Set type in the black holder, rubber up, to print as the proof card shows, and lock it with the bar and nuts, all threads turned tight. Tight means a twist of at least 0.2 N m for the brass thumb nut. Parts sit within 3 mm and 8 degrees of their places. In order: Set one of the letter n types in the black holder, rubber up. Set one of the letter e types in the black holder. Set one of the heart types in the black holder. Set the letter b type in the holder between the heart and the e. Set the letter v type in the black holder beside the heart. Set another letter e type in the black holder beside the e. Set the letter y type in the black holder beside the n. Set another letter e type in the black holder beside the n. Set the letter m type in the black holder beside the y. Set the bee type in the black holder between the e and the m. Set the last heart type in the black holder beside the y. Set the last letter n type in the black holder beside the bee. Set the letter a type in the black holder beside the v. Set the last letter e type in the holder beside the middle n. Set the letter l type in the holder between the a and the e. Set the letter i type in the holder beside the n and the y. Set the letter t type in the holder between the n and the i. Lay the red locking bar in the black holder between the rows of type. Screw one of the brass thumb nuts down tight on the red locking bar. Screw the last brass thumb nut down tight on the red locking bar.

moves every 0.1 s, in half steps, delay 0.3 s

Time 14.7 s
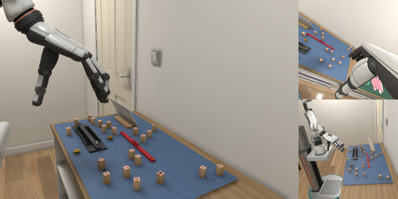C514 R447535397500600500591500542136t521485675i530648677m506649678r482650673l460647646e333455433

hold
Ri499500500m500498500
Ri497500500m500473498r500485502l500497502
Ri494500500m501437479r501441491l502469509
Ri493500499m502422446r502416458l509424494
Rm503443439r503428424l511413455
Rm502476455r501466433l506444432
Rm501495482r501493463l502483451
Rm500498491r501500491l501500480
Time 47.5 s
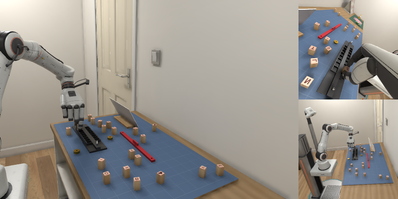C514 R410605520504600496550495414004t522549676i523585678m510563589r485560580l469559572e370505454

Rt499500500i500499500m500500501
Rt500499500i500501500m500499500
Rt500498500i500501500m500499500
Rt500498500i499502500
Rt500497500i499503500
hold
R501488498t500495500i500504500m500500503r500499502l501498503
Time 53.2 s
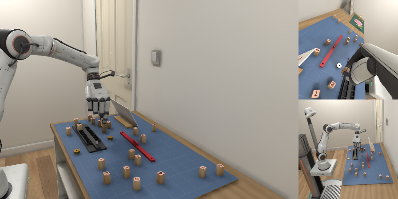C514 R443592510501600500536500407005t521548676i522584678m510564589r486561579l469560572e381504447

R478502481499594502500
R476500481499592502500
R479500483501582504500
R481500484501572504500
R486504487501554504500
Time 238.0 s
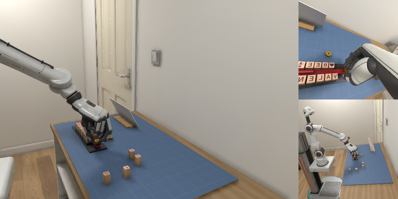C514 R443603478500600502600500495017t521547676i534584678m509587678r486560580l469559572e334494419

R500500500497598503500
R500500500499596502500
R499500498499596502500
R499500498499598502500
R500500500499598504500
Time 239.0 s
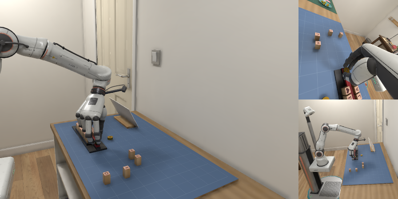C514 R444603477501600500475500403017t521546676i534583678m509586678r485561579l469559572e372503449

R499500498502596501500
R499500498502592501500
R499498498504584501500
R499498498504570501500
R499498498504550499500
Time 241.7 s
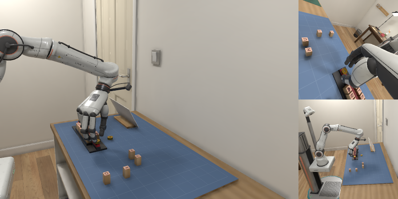C514 R444599478500600502468501405042t521536677i533598678m509598678r486557592l469556582e372503448

R495498497499402498500
R495496497499402498500
R496498499502402499500
R496498499502402499500
R497498497501410498500
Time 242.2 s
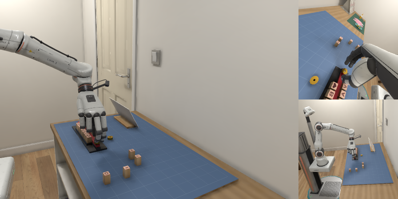C514 R444599477500600500558500418042t521535677i533598678m509598678r486557594l470555584e353495435

R497498497501422498500
R497498497504434499500
R499498496504446499500
R499498496501456498500
R499498496501462498500
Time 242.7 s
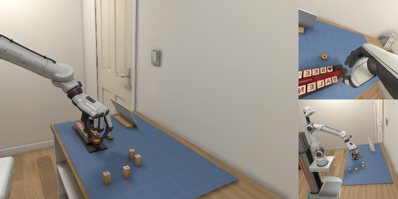C514 R443599478499600499600501491042t521535677i533598678m509598678r486557594l470555584e335494419

R499498498502468499500
R501498498502470499500
R501500498502470499500
R501500498502472501500
R499498498502472501500
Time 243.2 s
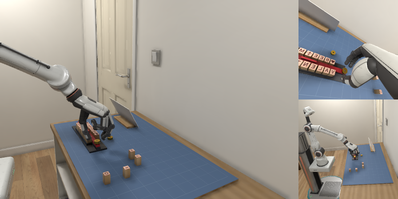C514 R443599477500600499595500533042t521535677i533598678m509598678r486557594l470555584e329494418

R499498498502470499500
R499500498502468499500
R499500498501466502500
R501500498501460502500
R501500498502456499500
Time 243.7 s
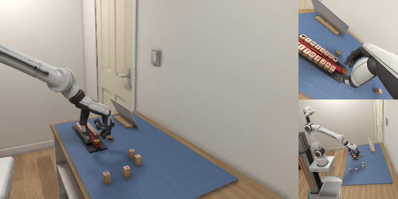C514 R443598477500600500581500558042t521535677i533598678m509598678r486557594l470555584e330494420

R499500498502450499500
R499500498500442500500
R501500498501434502500
R501500498499428502500
R501500498499426502500
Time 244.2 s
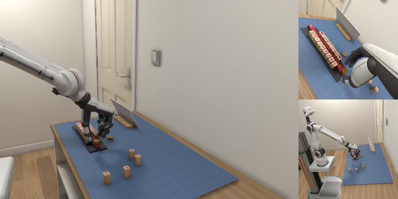C514 R443598477501600500552499585042t521535677i533598678m509598678r486557594l470555584e338493423

R501502496499428502500
R501502496499444504500
R499502498499464504500
R498500499499482502500
R498500499499494502500
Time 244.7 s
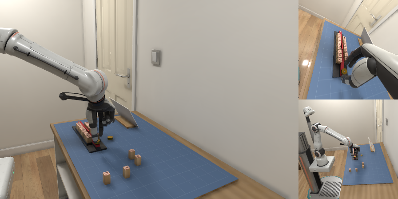C514 R444598477502600500488500599042t521535677i533598678m509598678r486557594l470555584e358495426

hold
R499500498
R499502498t500503500i500496500m500496500
R499512498t500509500i500491500m500491500
R499522498t500512500i500487500m500487500
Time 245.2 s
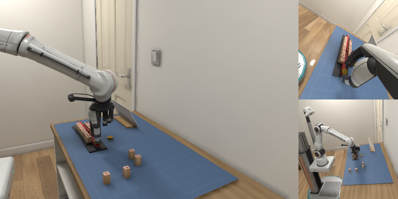C514 R444598477500600500471500596042t521535677i533598678m509598678r486557594l470555584e364497428

R498522499t500512500i500487500m500487500
R498512499t500510500i500493500m500494500
Rt500499500i500498499m500498499
R499504496500502500500t501514495i499493497m499492496r500500498l500500498
R499506496500514500500t503528489i498486494m499485493r500500496l501500496
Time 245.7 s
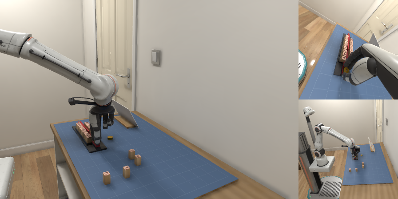C514 R444602477499600500471500596020t521546677i533586679m509587679r486557594l470555584e366497428

R497504497499530498500t504538484i497481493m499481491r500500496
R498502499499548498500t504537484i496481493m499481491r500500496l501501496
R498502499500566500500t505538485i496481493m499480491r500500496l501501496
R498502499500572500500r500500496
R496502499499570498500i496480493r500501496l500501497
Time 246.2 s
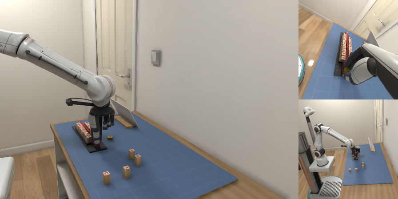C514 R444603477500600500482500598016t521548676i534584678m509585678r486557591l470555581e363496427

R496502499499564496500t504537484r500501496l500501497
R496502499501558496500
R498502499501552498500i496480492r500501496l500501497
R498502499499546498500
R498504499498538499500
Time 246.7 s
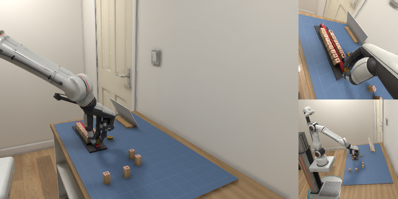C514 R444603477499600500543500590015t521548676i534584678m510585678r486557585l470557576e344494424

R498504499499534498500t505536485r499502498l500501499
R498502499499532498500
R498502499500528500500
R498504499500526500500t505535485r500502499
R498504499499526498500
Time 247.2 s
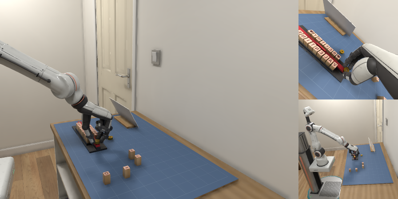C514 R443603477500600501576500565015t521549676i535584678m510586678r486559581l469558573e334494421

R498504501498524499500
R498502501498524501500
R498502499500524500500
R498504499500524500500
R498504499500526500500
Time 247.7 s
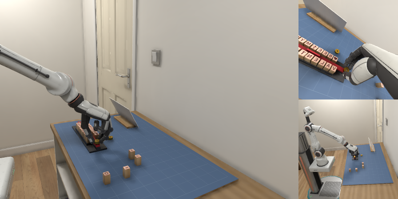C514 R443603477500600501590500544015t521548676i535584678m510586678r486561579l469559572e331494419

R498502499498530501500
R498502501498534501500t506536485m498479490
R498504501500538500500
R498504499500546500500
R499502498498556501500
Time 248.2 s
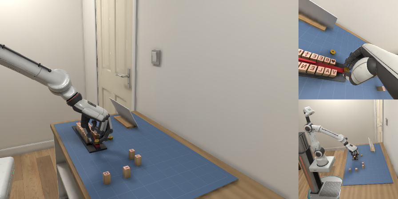C514 R443603477500600501598500521015t521549676i535584678m510586678r486561579l469559572e332494418

R500502500498570501500
R500502500498582501500
R500502500498588501500
R500502500498592501500
R500502500498596501500t502536485m499481491
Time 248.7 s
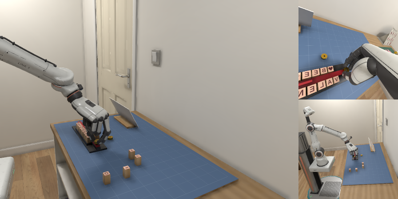C514 R443603477500600502596501472014t524549676i535584678m508584678r486561579l469559572e339493422

R502502499498598501500
R502502499499600502500
R501504498499602502500
R499504498499600502500
R499504498499600502500
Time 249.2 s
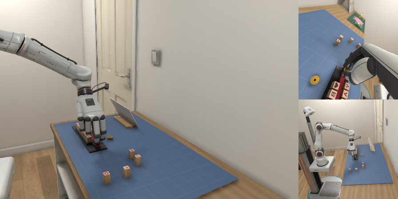C514 R444603478501600501540501408014t523549676i534583678m508584678r486561579l469559572e357497439

R499504496501600502500
R499506496501600502500t510534487i496483493m500480490
R499512498501590504500t508526489i497487495m500482491
R498512499503582503500
R498512501502562501500t510523491i497490496m500482492
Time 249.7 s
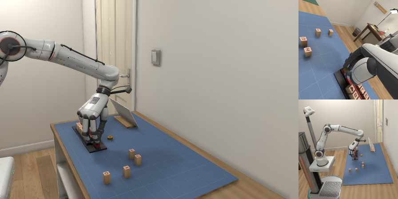C514 R444602477502600500448501415002t517557673i533577676m507583678r486561579l469559572e377506450

R499512502501540502500t511521492i497492497m500483492
R499512502501520502500t512519493i498494497m500484493
Rt512516495i498495498m499485494
Rt512514496i498496499m499486495
Rt512513496i498497499m499487495
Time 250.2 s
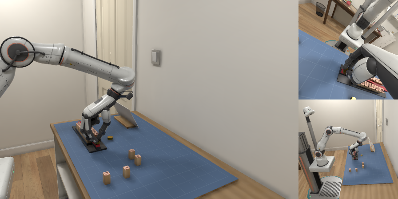C514 R444602477500600499407500463000t512558672i533574675m509584678r486561579l469559572e386510447

R499510504t512512497
R499506504t511504499i500503500m499493496r500499502l501499502
R499500504t510489503i500515502m499505499r500499506l501499505
Rt508478504i501518502m500513500r500497512l502496509
R500498500t506476504i500519502m500515501r500498507l501497509
R501488496t504474504i500513501
R499478498t502490501i500506501m500503500r500500503
